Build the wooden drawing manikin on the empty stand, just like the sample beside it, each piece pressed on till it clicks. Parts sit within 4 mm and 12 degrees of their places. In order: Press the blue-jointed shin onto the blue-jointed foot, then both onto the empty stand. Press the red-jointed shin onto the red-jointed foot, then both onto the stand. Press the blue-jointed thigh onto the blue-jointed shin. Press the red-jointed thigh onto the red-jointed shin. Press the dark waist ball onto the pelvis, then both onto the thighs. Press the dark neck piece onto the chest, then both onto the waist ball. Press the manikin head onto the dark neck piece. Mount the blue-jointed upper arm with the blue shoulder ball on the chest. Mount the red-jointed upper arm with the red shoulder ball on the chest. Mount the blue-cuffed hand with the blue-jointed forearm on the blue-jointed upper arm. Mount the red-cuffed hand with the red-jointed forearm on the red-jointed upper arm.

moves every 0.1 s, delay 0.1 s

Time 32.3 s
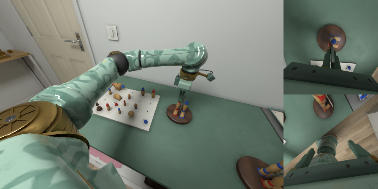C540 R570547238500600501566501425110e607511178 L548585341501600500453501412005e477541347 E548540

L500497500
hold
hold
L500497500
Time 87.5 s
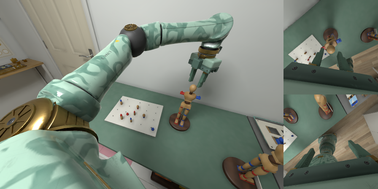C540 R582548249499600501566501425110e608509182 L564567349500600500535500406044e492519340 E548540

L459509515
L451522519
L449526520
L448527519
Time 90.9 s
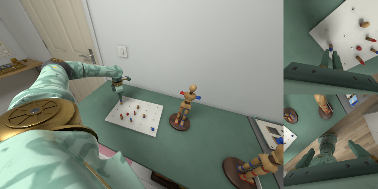C540 R582548249499600501566501425110e608509182 L461628391500600500535500406013e418545341 E548540

L500509500
L499508500
L500505500500500500488
hold
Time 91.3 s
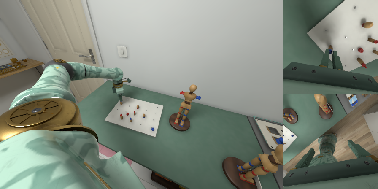C540 R582548249499600501566501425110e608509182 L462632391500600500536500407013e419546341 E548540

hold
L500501499
L500500499
L500493499
L500483499
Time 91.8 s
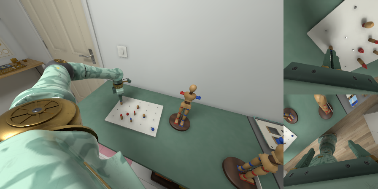C540 R582548249499600501566501425110e608509182 L462632391500600500536500407005e419546342 E548540

L502470497500501500500
L507463493500502500500
L519469482500504500500
L530481470499504500500
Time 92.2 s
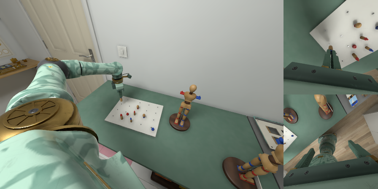C540 R582548249499600501566501425110e608509182 L464620389500600501534501406005e416544340 E548540

L538491461499504500500
L542496457499504500500
L543498456499504500500
L544498455499504500500
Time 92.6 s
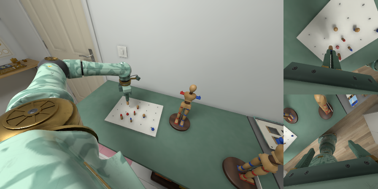C540 R582548249499600501566501425110e608509182 L479616373500600501528501404005e417544340 E548540

L544498456500504500500
L543498456500504500500e527500514
L544499455499504499500e533499515
L544498455499504499500
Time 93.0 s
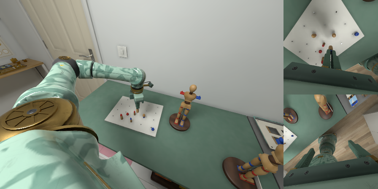C540 R582548249499600501566501425110e608509182 L494615357499600501523501403005e425545345 E548540

L542499457499504500500
L539501460499504500500
L530507469499503500500
L519513479500502499500
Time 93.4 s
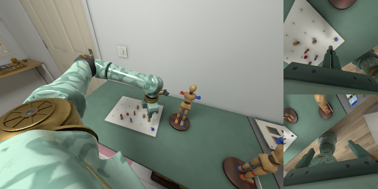C540 R582548249499600501566501425110e608509182 L513615337499600500517500401005e442545350 E548540

L509515491500501499500
L503513497
L501508500
L501505500
